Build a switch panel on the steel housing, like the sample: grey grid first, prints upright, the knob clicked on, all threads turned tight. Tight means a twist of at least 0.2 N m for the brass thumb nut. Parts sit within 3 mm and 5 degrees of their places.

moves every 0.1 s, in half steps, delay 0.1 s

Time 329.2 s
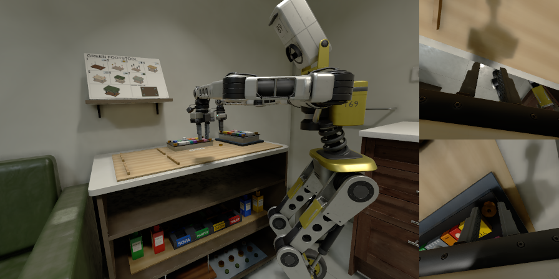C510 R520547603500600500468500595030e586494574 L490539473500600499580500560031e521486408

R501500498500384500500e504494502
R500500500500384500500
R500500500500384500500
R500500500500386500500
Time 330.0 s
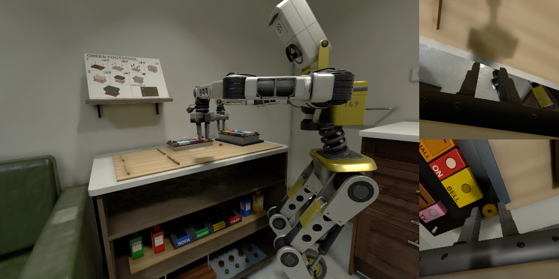C510 R520547603500600500411500454030e586493574 L490539473500600499580500560031e521486408

R500500500500432500500
hold
R500500500501496498500
hold
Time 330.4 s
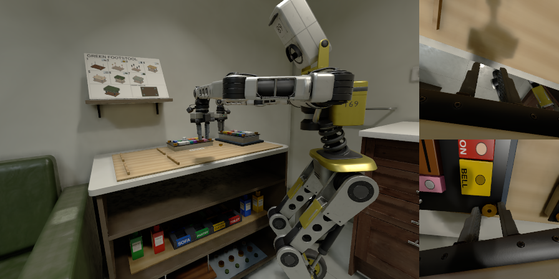C510 R520547603500600500437500423030e586493574 L490539473500600499580500560031e521486408

R498500499500500500500
R500500500500508500488
R500500500500548500500
R500500500500592500500
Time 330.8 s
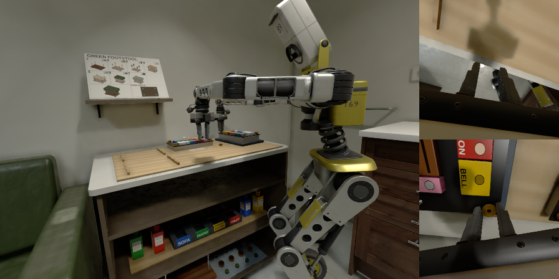C510 R520547603500600500432500427023e586493574 L490539473500600499580500560031e521486408

R500500500500612500500
R500500500500614500500
R500500500500616500500e504494500
R500500500500616500500
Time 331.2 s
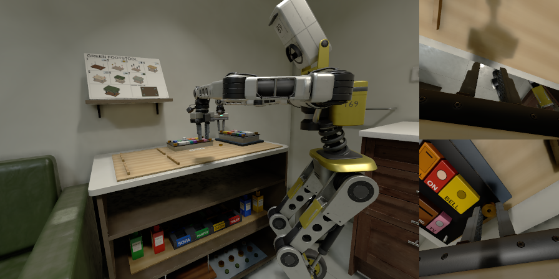C510 R520547603500600500400500499023e586494574 L490539473500600499580500560031e521486408

R500500500500616500500
R500500500500616500500
R500500500500616500500
R500500500500616500500
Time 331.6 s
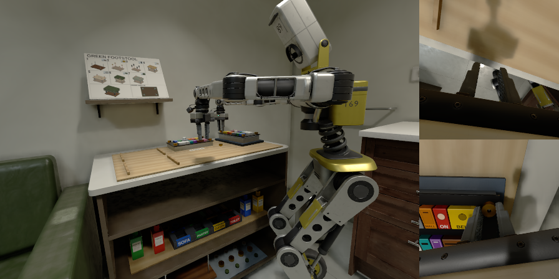C510 R520547603500600500434500576023e586493574 L490539473500600499580500560031e521486408

R500498500500616500500
R500498500500616500500
R500498500500616500500
R500498500500616500500
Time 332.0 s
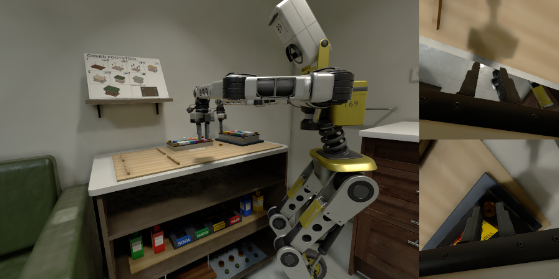C510 R520547603500600500515500599023e586494574 L490539473500600499580500560031e521486408

R500498500500616500500
R500498500500614500500
R500498500500614500500
R500498500500616500500
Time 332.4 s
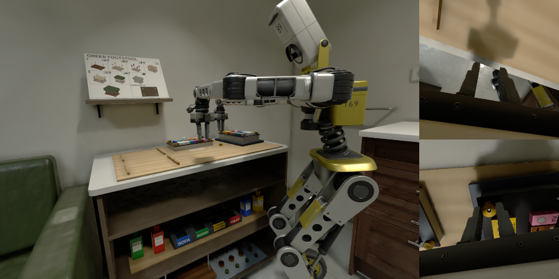C510 R520547603500600500584500554023e586494574 L490539473500600499580500560031e521486408

R500498500500616500500
R500498500500616500500e497494501
R500498500500616500500
R500498500500616500500
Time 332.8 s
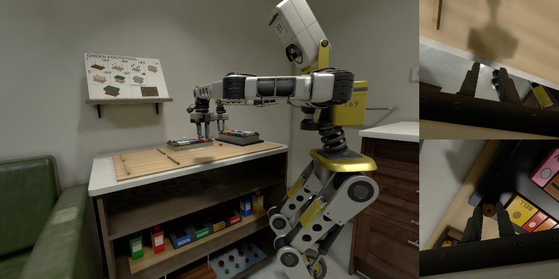C510 R520547603500600500598500481023e586494574 L490539473500600499580500560031e521486408

R500498500500616500500
R500498500500616500500
R500498500500616500500
R500498500500600500510
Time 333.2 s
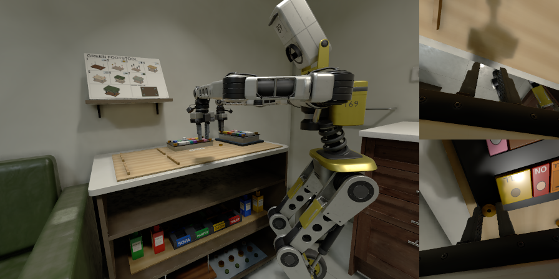C510 R520547603500600500540500408023e586494574 L490539473500600499580500560031e521486408

R500498500500520500507
R500500500500434500500
R500500500500392500500
R500500500500384500500
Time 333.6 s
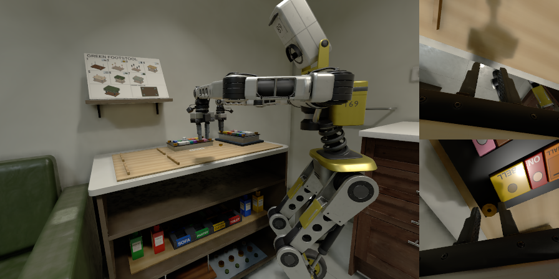C510 R520547603500600500544500410030e586494574 L490539473500600499580500560031e521486408

R500500500500384500500
R500500500500384500500
R500500500500384500500
R500500500500384500500
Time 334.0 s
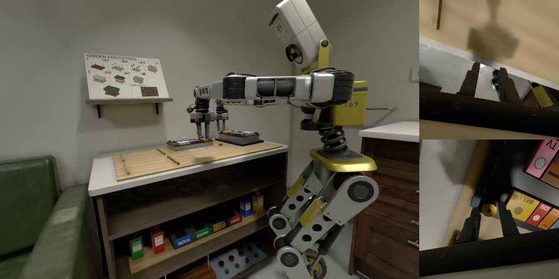C510 R520547603500600500597500475030e586494574 L490539473500600499580500560031e521486408

R500500500500386500500
R500500500500386500500
R500500500500384500500
R500500500500384500500
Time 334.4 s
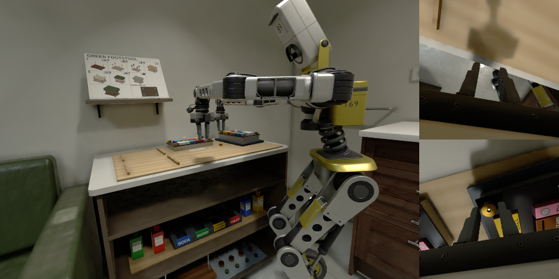C510 R520547603500600500582500557030e586494574 L490539473500600499580500560031e521486408

R500500500500384500500e504494500
R500500500500384500500
R500500500500384500500
R500500500500384500500
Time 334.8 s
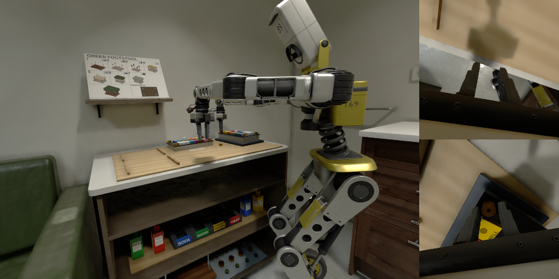C510 R520547603500600500510500599030e586493574 L490539473500600499580500560031e521486408

R500500500499384502500
R500500500499384502500
R500500500500384500500
R500500500500384500500
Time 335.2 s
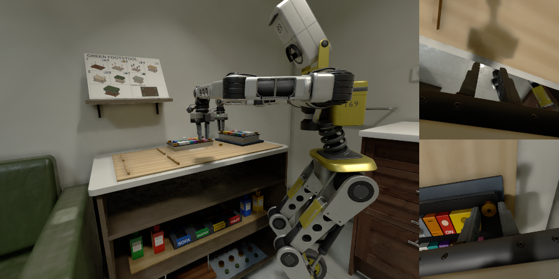C510 R520547603500600500431500572030e586493574 L490539473500600499580500560031e521486408

R500500500500386500500
R500500500500386500500
R500500500500384500500
R500500500500384500500
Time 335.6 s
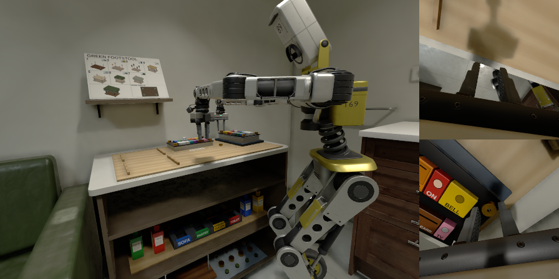C510 R520547603500600500400500506030e586494574 L490539473500600499580500560031e521486408

R500500500500384500500
R500500500500392500500
R500500500500432500500
hold
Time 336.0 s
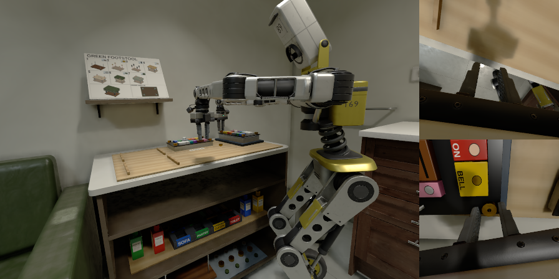C510 R520547603500600500429500430030e586494574 L490539473500600499580500560031e521486408

R500500500500496500500
hold
hold
R500500500500548500488
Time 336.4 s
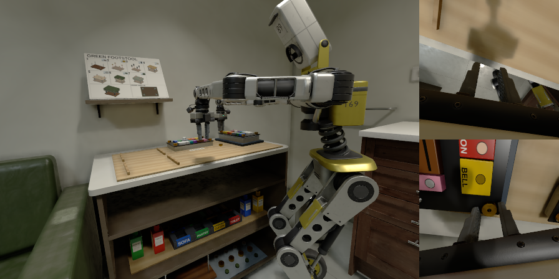C510 R520547603500600500437500422030e586494574 L490539473500600499580500560031e521486408

R500500500500596500500e502496501
R500500500500614500500
R500500500500616500500
R500500500500616500500
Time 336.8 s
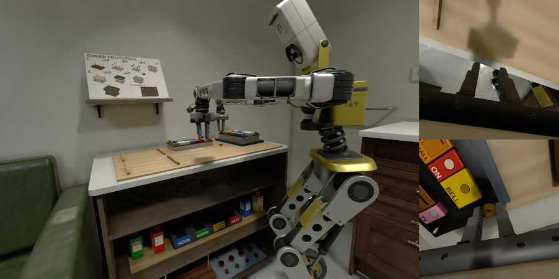C510 R520547603500600500403500478022e586493574 L490539473500600499580500560031e521486408

R500500500500616500495
R500500500500616500500
R500500500500616500500
R500500500500616500500
